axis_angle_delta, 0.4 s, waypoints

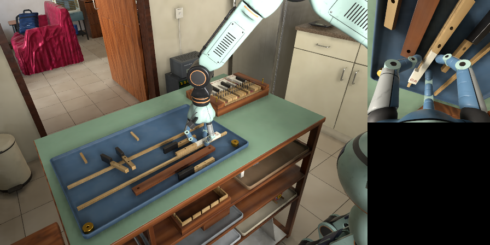R 436 324 850, 0 0 -100, 100 1 0, 34, tips 0 -25 147, 21 12 146, -21 12 147. Base. Camera -158 784 1415, 70 -46 -55, -57 -82 -5

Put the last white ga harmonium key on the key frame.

position: 0.0 0.0 0.0; rotation: 0.66 -0.75 -0.06 0.1; gripper: 2.3; thumb: 0.0 0.6 0.0; index: -0.4 -0.2 0.0; middle: 0.4 -0.3 0.0
